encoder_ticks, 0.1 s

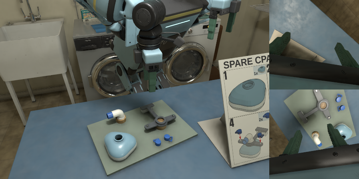R joints 23 133 6 115 -51 70 -38, 420 -397 170, 0 0 -100, 88 -47 -1, 63. L joints 151 5 -87 85 -62 98 -97, 429 -49 256, 0 0 -100, 0 100 0, 110. Torso joints 335. Camera 820 -745 495, -68 49 -55, 61 79 -4
2312,3560,2120,3354,1463,2841,1611,63,3765,2100,1064,3017,1347,3158,950,110,335

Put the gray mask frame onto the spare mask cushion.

2239,3568,2140,3332,1450,2798,1882,56,3765,2100,1064,3017,1347,3158,949,110,335
